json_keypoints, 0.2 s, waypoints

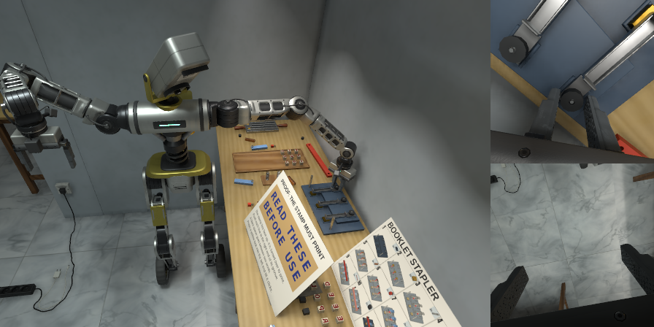R 317 -340 421, 0 0 -100, 0 100 0, 110. L 139 732 56, 0 0 -100, -84 -54 0, 30. Base. Camera 1096 109 1009, -77 14 -63, 15 99 4
{"right": {"points": [316.9, -340.3, 541.0, 316.9, -405.3, 421.0, 316.9, -275.3, 421.0]}, "left": {"points": [138.8, 732.5, 176.3, 117.6, 719.1, 56.3, 159.6, 745.8, 56.2]}, "base": [0.0, 0.0, 0.000]}

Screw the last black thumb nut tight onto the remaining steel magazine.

{"right": {"points": [317.3, -341.0, 541.2, 317.3, -405.9, 421.2, 317.3, -275.9, 421.3]}, "left": {"points": [138.9, 732.6, 172.9, 120.9, 718.0, 52.9, 156.7, 747.2, 52.9]}}
